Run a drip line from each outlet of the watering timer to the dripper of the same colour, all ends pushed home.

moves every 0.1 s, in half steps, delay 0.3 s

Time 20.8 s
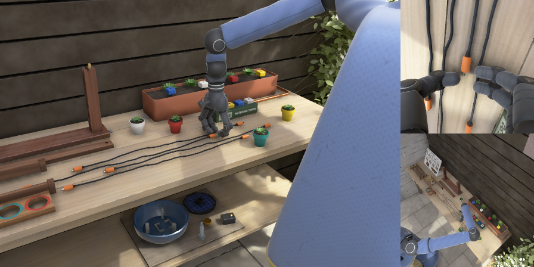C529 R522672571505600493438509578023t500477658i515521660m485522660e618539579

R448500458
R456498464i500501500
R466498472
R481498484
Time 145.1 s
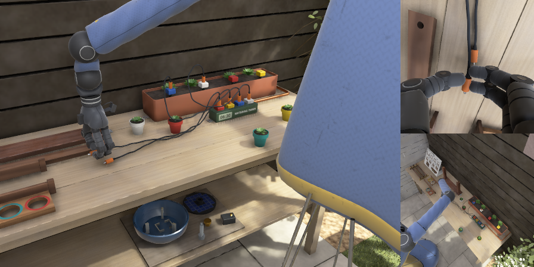C529 R423662517500600500569500427005t500485658i515512660m485514661e517522533

R548420549500544500500e549460556
R554406560500560500500t500514491i500488493m500485492e566458562
R561400564498572499500t500516490i500486492m500483491
R566398567499582497500t500518488i500485491m500482489
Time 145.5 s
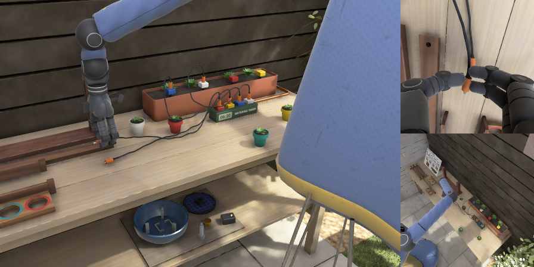C529 R429652523500600501556501417005t500486658i515512660m485514661e523517540

R572404569499590497500
R576410570499596497500i500485491m500482490
R578418569499600497500e585476551
R581426568501602498500
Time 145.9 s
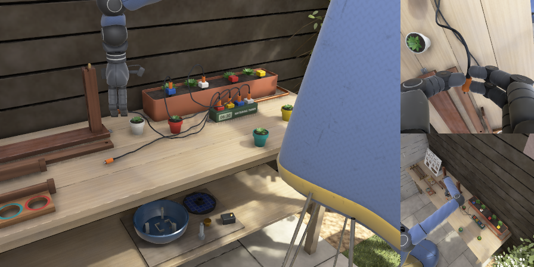C529 R443631537500600501503501400004t500486658i515511660m485514661e541507555

R581434566503600499500
R583448562505598504500
R583458558509592510500e601498539
R582468554512588518500e603498534
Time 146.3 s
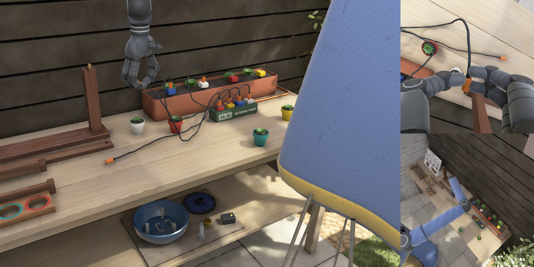C529 R463613555500600502427501432004t500486658i515511660m485514661e567502569

R580474553517586524500e612500531
R583480552518586531500
R583478556518588537500
R586484559514588546500e637508517
